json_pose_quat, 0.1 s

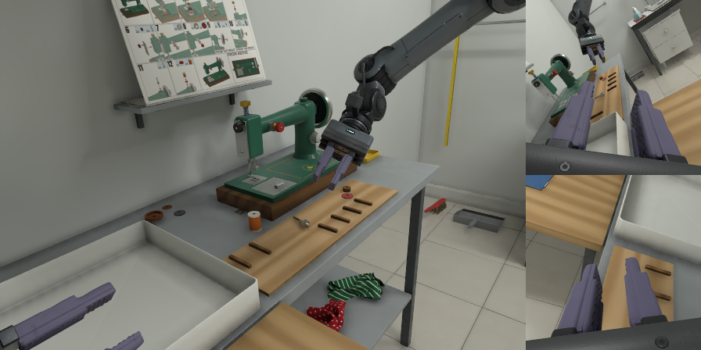R 260 -147 171, -7 86 -51, 87 30 39, 25. L 153 328 225, 1 -100 0, -72 -1 -69, 38. Base. Camera -124 409 449, 66 -66 -36, -73 -68 -7
{"right": {"position": [0.260, -0.147, 0.171], "rotation": [0.277, -0.426, -0.757, -0.410], "gripper": 0.025}, "left": {"position": [0.153, 0.328, 0.225], "rotation": [0.275, 0.282, -0.649, 0.651], "gripper": 0.038}, "base": [0.000, 0.000, 0.000]}

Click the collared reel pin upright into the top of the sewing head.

{"right": {"position": [0.272, -0.155, 0.166], "rotation": [0.234, -0.406, -0.805, -0.365]}}
